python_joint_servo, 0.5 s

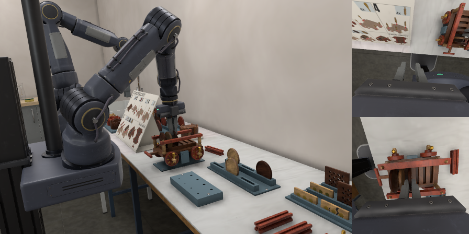R joints -13 51 26 98 -48 56 -23, 428 19 139, 3 -1 -100, 100 0 3, 7. L joints 64 -10 59 119 -12 65 0, 319 264 292, 0 0 -100, -1 -100 0, 26. Torso joints 563. Base. Camera -44 -1048 440, 41 89 -20, 90 -43 -8
right.servo_j([-0.233, 0.886, 0.454, 1.716, -0.834, 0.980, -0.393])
right.gripper.move(0.007)
left.servo_j([1.109, -0.182, 1.029, 2.071, -0.213, 1.141, -0.005])
left.gripper.move(0.026)
torso.move(0.563)
base.move(0.000, 0.000, 0.000)

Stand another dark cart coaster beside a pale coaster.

right.servo_j([-0.232, 0.886, 0.452, 1.723, -0.837, 0.973, -0.390])
right.gripper.move(0.022)
